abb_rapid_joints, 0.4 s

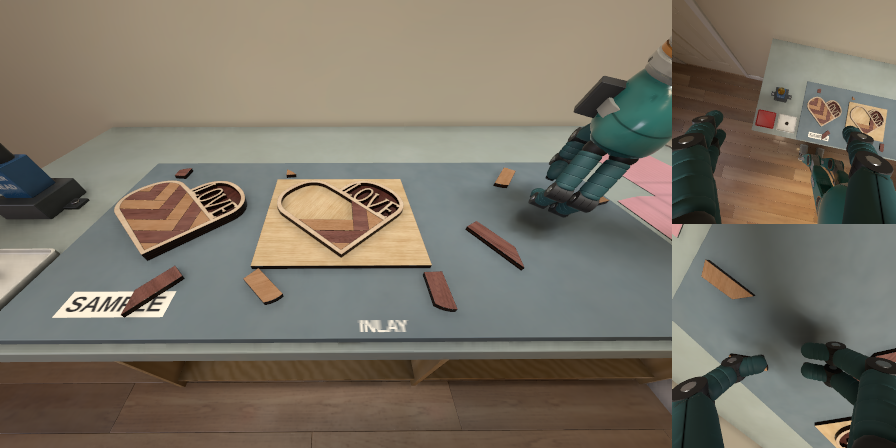R joints 83 77 -94 117 69 -57 -80, 443 -292 52, 24 -2 -97, -80 57 -21, 33, tips 0 -26 129, 12 24 131, -12 24 131. L joints 62 116 -7 106 -66 106 -54, 323 433 497, 41 7 -91, 17 -99 0, 126, tips 0 75 145, 12 -74 147, -12 -74 147. Torso joints 481. Base. Head 0 45. Camera 189 0 239, 71 0 -71, 0 -100 0
T_ROB_R: MoveAbsJ [82.8,76.9,-94.4,116.6,69.2,-57.4,-79.7], vmax, fine, tool0;
T_ROB_R: g_MoveTo 33.2;
T_ROB_R: Set_thumb [0.0,-25.9,129.2];
T_ROB_R: Set_index [11.5,24.5,131.1];
T_ROB_R: Set_middle [-11.5,24.5,131.1];
T_ROB_L: MoveAbsJ [61.8,115.8,-7.2,105.7,-65.7,105.5,-53.6], vmax, fine, tool0;
T_ROB_L: g_MoveTo 126.1;
T_ROB_L: Set_thumb [0.0,75.1,145.5];
T_ROB_L: Set_index [11.5,-74.1,146.5];
T_ROB_L: Set_middle [-11.5,-74.1,146.5];
Set_torso [481.4];
Set_base [0.0,0.0,0.0];
Set_head [0.0,45.1];

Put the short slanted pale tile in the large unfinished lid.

T_ROB_R: MoveAbsJ [83.2,78.1,-96.4,101.8,87.8,-57.9,-136.8], vmax, fine, tool0;
T_ROB_R: Set_thumb [0.0,-25.8,129.2];
T_ROB_R: Set_index [11.5,24.6,131.1];
T_ROB_R: Set_middle [-11.5,24.6,131.1];
Set_head [0.1,45.0];
